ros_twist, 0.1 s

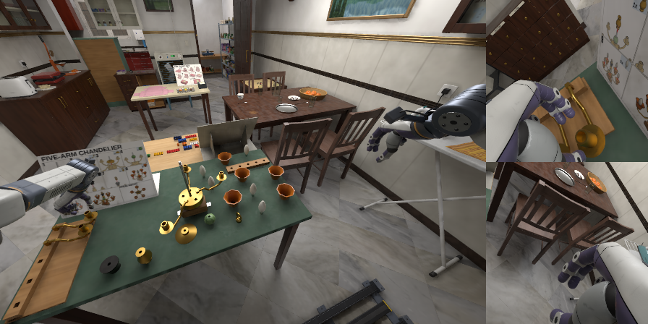R 541 -418 1177, 9 -2 -100, 98 -17 9, 34, tips 14 23 124, 24 71 126, 6 72 125, -10 40 66, -21 39 60. L 535 673 894, 0 0 -100, 33 -94 0, 42, tips 15 -19 124, 24 -75 125, 7 -75 126, -10 -40 66, -21 -39 59. Base. Head 0 40. Camera 135 0 1479, 77 0 -64, 0 -100 0

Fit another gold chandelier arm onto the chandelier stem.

right_twist: {linear: {x: 0.000, y: 0.000, z: 0.000}, angular: {x: 0.00, y: 0.00, z: 0.00}}
right_gripper: {position: 0.034}
right_thumb: {thumb_x: 0.000, thumb_y: 0.000, thumb_z: 0.000}
right_index: {index_x: 0.000, index_y: 0.000, index_z: 0.000}
right_middle: {middle_x: 0.000, middle_y: 0.000, middle_z: 0.000}
right_ring: {ring_x: 0.000, ring_y: 0.000, ring_z: 0.000}
right_little: {little_x: 0.000, little_y: 0.000, little_z: 0.000}
left_twist: {linear: {x: -0.002, y: 0.003, z: -0.037}, angular: {x: 0.08, y: 0.00, z: 0.01}}
left_gripper: {position: 0.042}
left_thumb: {thumb_x: 0.000, thumb_y: 0.000, thumb_z: 0.000}
left_index: {index_x: 0.000, index_y: 0.000, index_z: 0.000}
left_middle: {middle_x: 0.000, middle_y: 0.000, middle_z: 0.000}
left_ring: {ring_x: 0.000, ring_y: 0.000, ring_z: 0.000}
left_little: {little_x: 0.000, little_y: 0.000, little_z: 0.000}
cmd_vel: {linear: {x: 0.000, y: 0.000}, angular: {z: 0.00}}
head: {pan: 0.00, tilt: 0.00}
